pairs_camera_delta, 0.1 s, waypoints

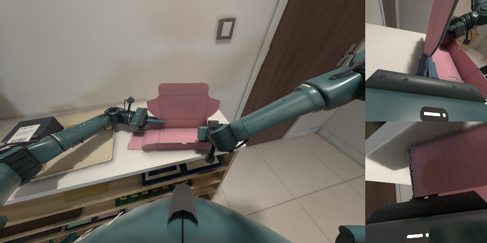R 109 40 548, 0 -2 100, -100 0 0, 10. L -93 1 568, 99 11 10, 0 67 -74, 3. Base. Head 0 43. Camera 432, 0 -73 -68

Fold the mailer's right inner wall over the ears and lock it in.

R: position x=-1 y=+8 z=+10 rotation rx=-0.3 ry=+0.9 rz=+0.5 grip=-3 | L: position x=+1 y=+5 z=+2 rotation rx=-0.6 ry=+0.4 rz=+1.1 grip=-3 | base forward=+0 left=+1 turn_left=+0.0 | head pan=+0.1 tilt=+0.0
